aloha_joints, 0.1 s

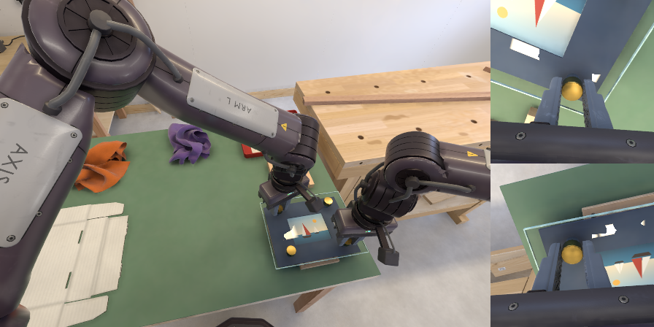R joints 98 62 -111 128 -77 -6 149, 356 -238 58, 0 0 -100, -9 100 0, 22. L joints 114 -11 -129 88 -47 24 -139, 437 -78 57, 0 0 -100, -51 86 0, 21. Torso joints 717. Base. Head 2 50. Camera 133 0 603, 64 2 -77, 4 -100 0
[1.986, -0.191, -2.245, 1.539, -0.825, 0.423, -2.421, 0.20, 1.702, 1.086, -1.936, 2.229, -1.338, -0.109, 2.599, 0.20, 0.717, 0.000, 0.000, 0.000, 0.036, 0.872]

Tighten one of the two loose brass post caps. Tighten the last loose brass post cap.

[1.994, -0.197, -2.252, 1.541, -0.814, 0.429, -2.463, 0.29, 1.699, 1.084, -1.931, 2.228, -1.337, -0.110, 2.637, 0.34, 0.717, 0.000, 0.000, 0.000, 0.036, 0.872]
